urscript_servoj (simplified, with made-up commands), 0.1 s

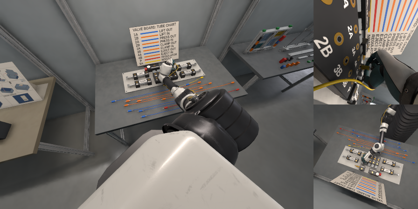R joints 19 32 51 -34 -46 18, 444 -673 63, -28 -74 -61, 93 -36 1, 0, tips 15 36 105, 19 57 107, 6 45 63, -10 43 56, -22 42 51. Torso joints 429. Base. Head -45 60. Camera 39 -52 695, 35 -35 -87, -71 -71 0
servoj([0.3271, 0.5512, 0.8957, -0.5852, -0.7993, 0.3192])
rq_move(255)
set_thumb([0.015, 0.036, 0.105])
set_index([0.019, 0.057, 0.107])
set_middle([0.006, 0.045, 0.063])
set_ring([-0.010, 0.043, 0.056])
set_little([-0.022, 0.042, 0.051])
set_torso([0.429])
set_base([0.000, 0.000, 0.0000])
set_head([-0.7837, 1.0468])

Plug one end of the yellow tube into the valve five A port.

servoj([0.3358, 0.5360, 0.8420, -0.6132, -0.7685, 0.3474])
rq_move(254)
set_thumb([0.020, 0.055, 0.093])
set_index([0.022, 0.037, 0.095])
set_ring([-0.010, 0.043, 0.055])
set_little([-0.021, 0.042, 0.051])
set_base([0.000, 0.000, 0.0003])
